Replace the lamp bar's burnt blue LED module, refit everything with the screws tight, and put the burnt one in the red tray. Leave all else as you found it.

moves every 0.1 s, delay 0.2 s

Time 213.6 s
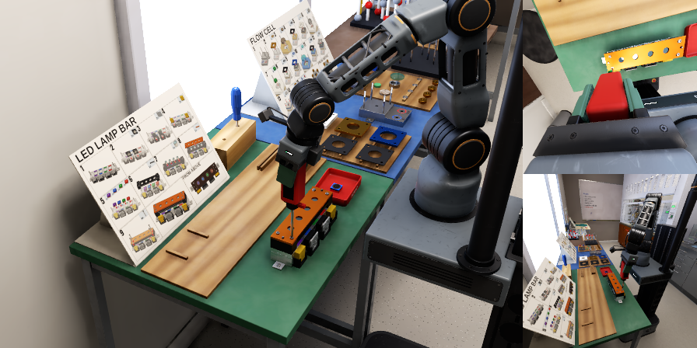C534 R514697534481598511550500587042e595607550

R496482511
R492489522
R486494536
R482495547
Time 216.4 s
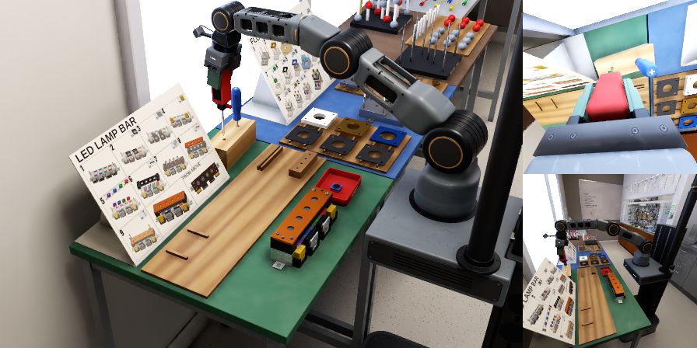C534 R468696647482598512552500586042e547650593

R501512497
R501514499
R500519500
R500524500
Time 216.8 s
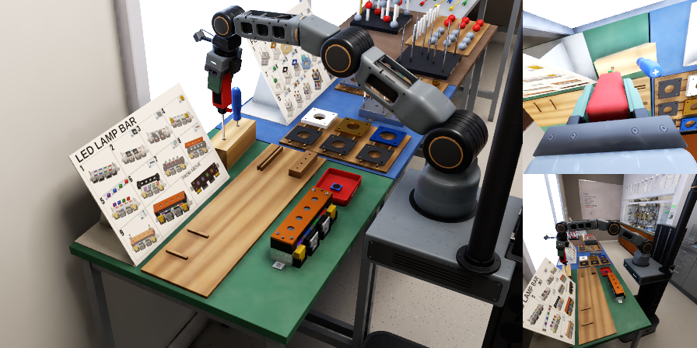C534 R468700646482598512552500586042e548649592

R500525499
R500522499
R501516500
R500512500499500501522
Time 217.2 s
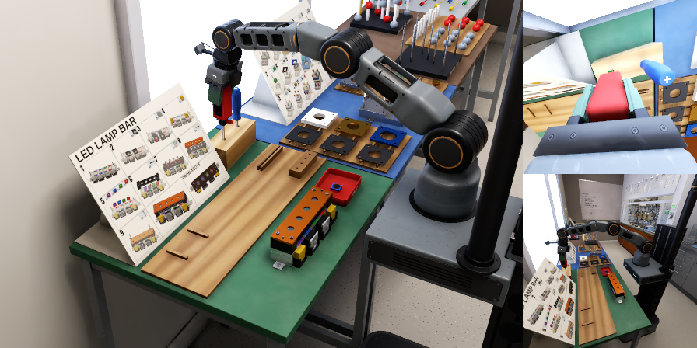C534 R468710646482598512552499586042e547650593

R500506500
hold
R500501499
hold
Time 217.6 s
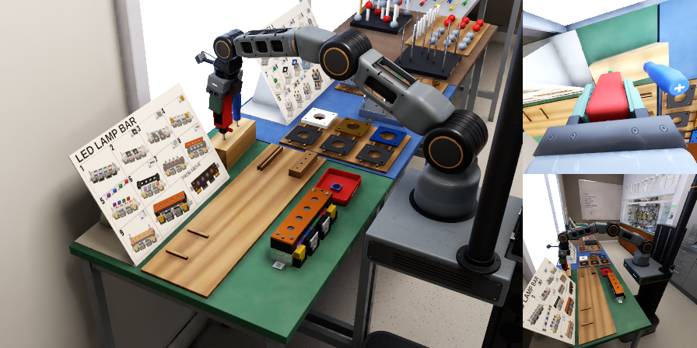C534 R468715646481598511552500586046e547651593

hold
hold
hold
R507490496502500502500
R514480492503500504500
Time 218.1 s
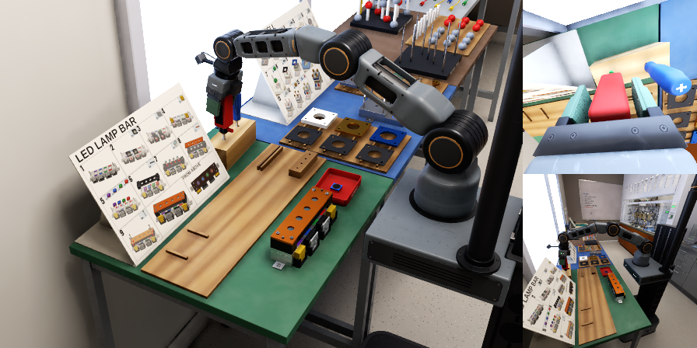C534 R468715646481598511552500586064e547651593

R518474489
R517477489500500500500
R517480488498500497500
R522481485498500496500
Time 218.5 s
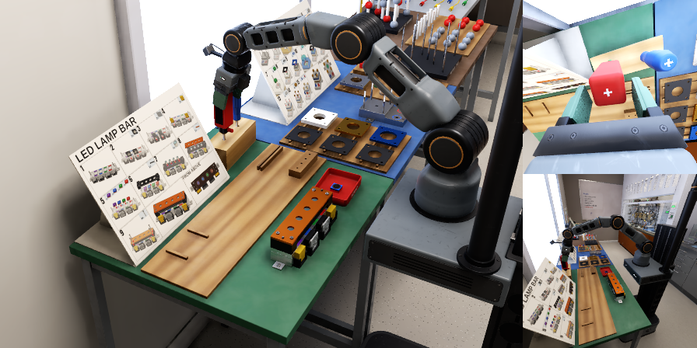C534 R474707643477596514552500586064e553640589

R531481479498500497500
R537481474
R534484477
R525489483
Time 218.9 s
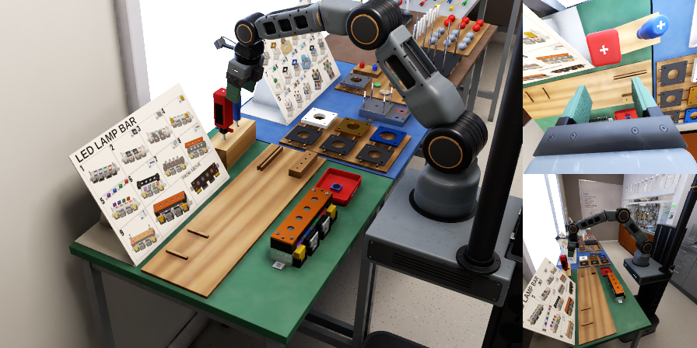C534 R484699635481597512552500586064e560629584

R512495491
R504499497
hold
hold
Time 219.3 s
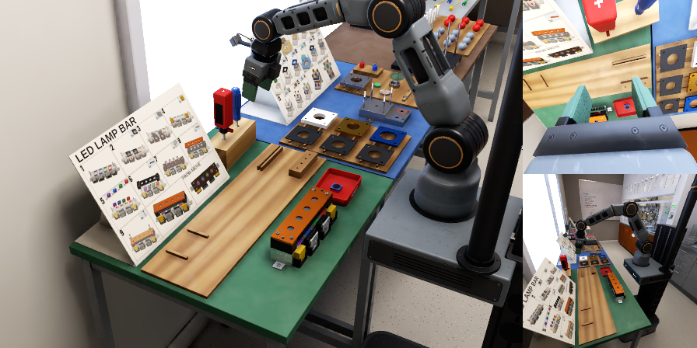C534 R493695629481598511552500586064e570619578

hold
hold
hold
hold
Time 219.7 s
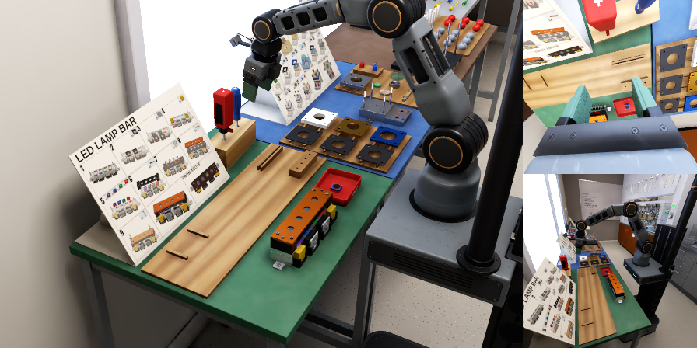C534 R493695629481598511552500586064e570619578

hold
hold
hold
hold
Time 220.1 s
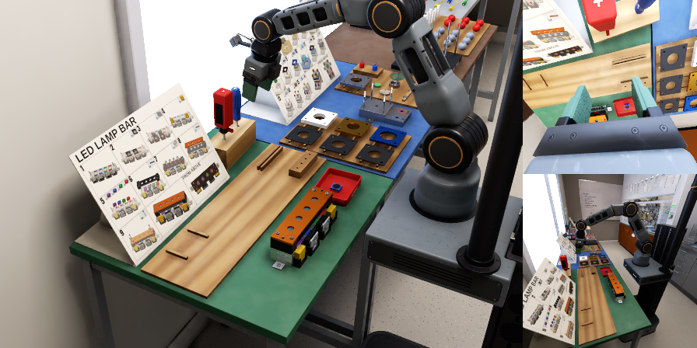C534 R493695629481598511552500586064e570619578

done
